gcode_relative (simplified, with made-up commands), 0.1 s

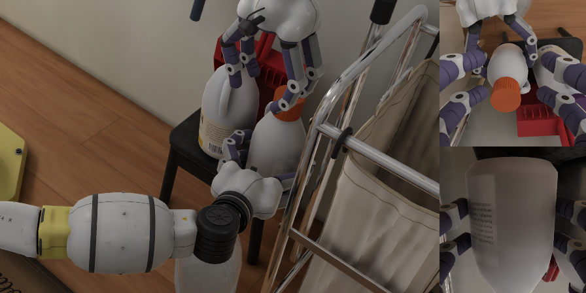R 999 168 396, 10 97 -24, -99 10 0, 115, tips 30 -72 235, 29 69 234, -29 72 234, -29 -76 235. L 956 115 642, 0 0 -100, -93 37 0, 79, tips 29 53 234, 29 -52 234, -29 -52 234, -29 52 234. Camera 1104 -737 1308, -18 68 -71, 93 35 10

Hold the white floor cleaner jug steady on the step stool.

T1 G91 G1 X-6.3 Y-16.5 Z2.6 A0.0 B0.0 C0.0 S100.4
T2 G91 G1 X0.5 Y-0.5 Z0.1 A0.0 B0.0 C0.0 S79.9
